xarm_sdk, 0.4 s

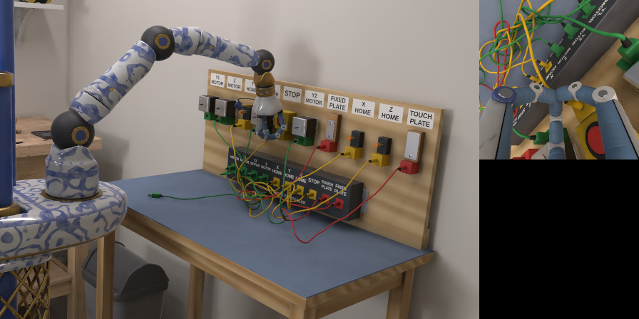R 674 -127 218, 28 3 -96, 95 12 29, 1, tips 0 -12 132, 7 -1 135, -6 -2 135. Base. Camera -685 -1463 582, 66 72 -23, 74 -66 7
arm.set_servo_cartesian([674.0, -126.9, 217.8, 163.4, 0.2, 97.1])
arm.set_gripper_position(7)
arm.move_thumb(0.0, -11.8, 132.2)
arm.move_index(7.4, -1.0, 135.0)
arm.move_middle(-6.4, -1.6, 135.0)
base.move(0.0, 0.0, 0.0)

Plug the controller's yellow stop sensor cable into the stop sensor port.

arm.set_servo_cartesian([676.5, -125.9, 222.9, 160.0, 0.2, 99.1])
arm.set_gripper_position(0)
arm.move_thumb(0.0, -5.8, 128.2)
arm.move_index(-7.1, -4.4, 124.5)
arm.move_middle(8.1, -4.6, 124.5)
base.move(0.1, 0.0, 0.0)
